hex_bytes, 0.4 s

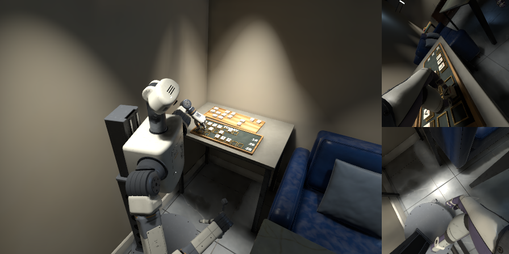R 75 1049 653, -65 62 43, 71 70 8, 96, tips 15 -12 123, 21 106 124, 4 106 125, -13 107 122, -28 104 102. L 64 868 1307, 20 97 11, -83 10 55, 12, tips 15 -28 124, 15 -66 125, 6 -45 63, -10 -43 56, -22 -42 51. Base. Camera 1672, -1 54 84, 100 2 0

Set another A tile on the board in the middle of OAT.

8008008008008008000008008008008008008008008008008008008008008008008078178658007E17E8FFF7F78558217EF7A681D800800800800800800800800800800800800
